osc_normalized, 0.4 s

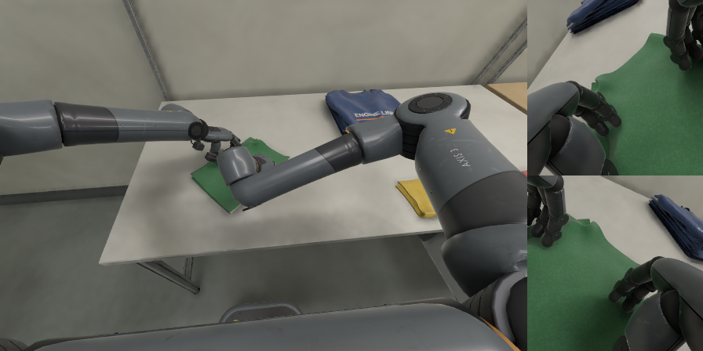R 514 -16 852, 7 5 -100, 76 -64 2, 62, tips 17 8 124, 27 86 125, 6 86 124, -16 86 121. L 624 81 851, -5 -5 -100, -57 82 -2, 62, tips 17 -8 124, 27 -86 124, 6 -86 125, -16 -87 121. Base. Head -5 52. Camera 125 -6 1365, 61 -5 -79, -9 -100 0

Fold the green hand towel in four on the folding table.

[0.001, 0.000, -0.022, 0.000, 0.000, 0.000, -0.29, 0.000, 0.000, 0.000, 0.000, 0.000, 0.000, 0.000, 0.000, 0.000, 0.000, 0.000, 0.000, 0.002, 0.001, -0.027, 0.000, 0.000, 0.000, -0.28, 0.000, 0.000, 0.000, 0.000, 0.000, 0.000, 0.000, 0.000, 0.000, 0.000, 0.000, 0.000, 0.000, 0.000, 0.000, 0.000, 0.000]
